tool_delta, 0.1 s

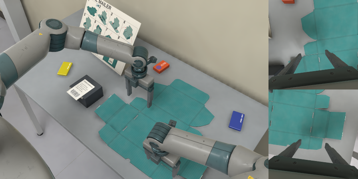R 96 974 467, 8 99 11, 78 1 -62, 108. L 13 976 799, 1 100 0, 78 -1 -63, 108. Base. Camera 1038, -1 75 66, 100 1 0

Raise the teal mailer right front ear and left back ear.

R497502528 L500501529 B500500500
